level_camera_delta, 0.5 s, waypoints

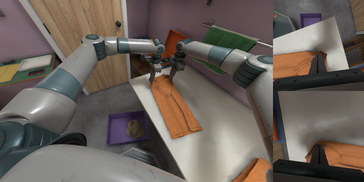R 280 506 563, -1 100 2, 23 3 -97, 3. L 121 502 536, -1 100 2, -23 -2 97, 3. Base. Head 18 50. Camera 570, 0 77 64, 100 0 0

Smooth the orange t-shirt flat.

R504468484503499500502 L505467483503499501497 B500500500
